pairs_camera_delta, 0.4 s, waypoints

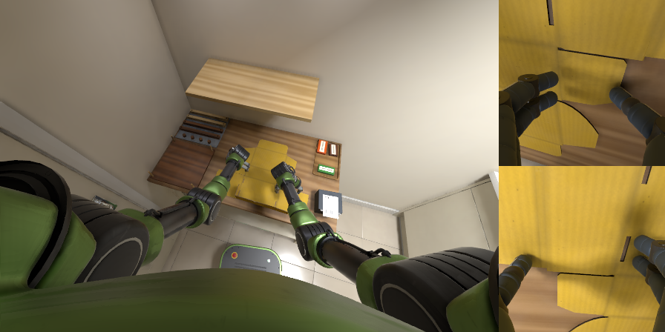R 216 141 1024, -1 48 88, -99 -11 5, 106, tips 0 -62 145, 12 61 146, -12 61 146. L -49 8 1088, 28 34 90, -92 -19 36, 54, tips 0 38 146, 12 -32 146, -12 -33 146. Base. Head 8 61. Camera 982, 0 -49 -87

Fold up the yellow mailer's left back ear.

R: position x=+0 y=+7 z=+9 rotation rx=-0.2 ry=-0.2 rz=-0.4 grip=-2 thumb thumb_x=+0 thumb_y=+1 thumb_z=+1 index index_x=+0 index_y=-1 index_z=+1 middle middle_x=+0 middle_y=-1 middle_z=+0 | L: position x=+3 y=+4 z=+3 rotation rx=-0.8 ry=+0.9 rz=-0.1 grip=-15 thumb thumb_x=+0 thumb_y=-9 thumb_z=+0 index index_x=+0 index_y=+0 index_z=+0 middle middle_x=+0 middle_y=+0 middle_z=+0 | base forward=+0 left=+0 turn_left=+0.0
